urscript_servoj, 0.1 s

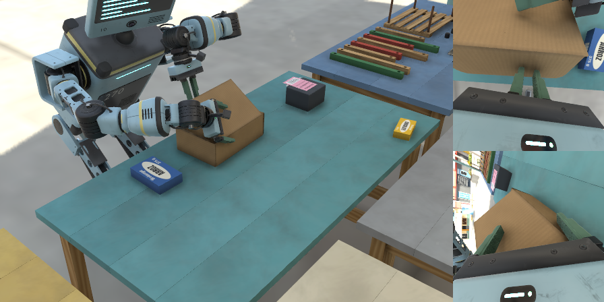R joints 126 22 -79 60 132 -65 -8, 666 -11 116, -1 84 -54, 62 -42 -66, 110. L joints 147 14 -83 100 91 -95 79, 507 -6 162, 35 -4 -94, -13 -99 -1, 19. Torso joints 249. Base. Camera 1654 -1156 990, -55 63 -54, 76 65 -1
servoj([2.1949, 0.3842, -1.3873, 1.0549, 2.3027, -1.1372, -0.1436]) # right
rq_move(0) # right
servoj([2.5627, 0.2456, -1.4485, 1.7457, 1.5888, -1.6535, 1.3805]) # left
rq_move(212) # left
set_torso([0.249])
set_base([0.000, 0.000, 0.0000])

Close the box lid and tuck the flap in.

servoj([2.1887, 0.3804, -1.3798, 1.0477, 2.3097, -1.1431, -0.1566]) # right
rq_move(1) # right
servoj([2.5361, 0.2383, -1.4665, 1.7112, 1.5551, -1.6298, 1.3494]) # left
rq_move(213) # left
